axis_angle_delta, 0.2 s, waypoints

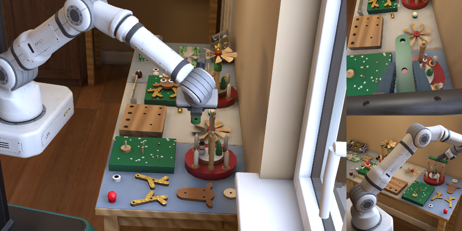R 655 -43 227, -15 71 -69, 98 21 0, 27. Camera 940 -1465 1052, -21 84 -51, 97 25 2

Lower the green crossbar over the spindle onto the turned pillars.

position: 2.4 2.7 -0.5; rotation: 0.23 0.08 -0.97 0.8; gripper: 1.9
